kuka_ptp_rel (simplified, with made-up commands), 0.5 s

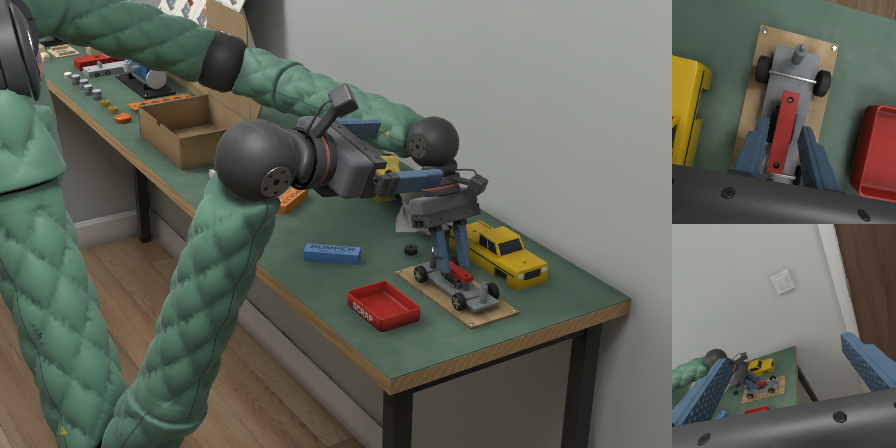R joints 8 16 45 144 -114 88 -3, 537 -464 442, 92 33 -20, 29 -93 -21, 110. L joints 61 24 -79 89 -110 67 -17, 803 -70 56, 8 -35 -93, -98 -21 0, 30. Torso joints 824. Base. Camera 71 -1605 935, 29 85 -43, 95 -32 0

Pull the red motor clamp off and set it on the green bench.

L: PTP_REL {A1 -0.02, A2 -0.09, A3 -0.01, A4 -0.19, A5 0.08, A6 0.01, A7 -0.09}
L: GRIP(0.3)
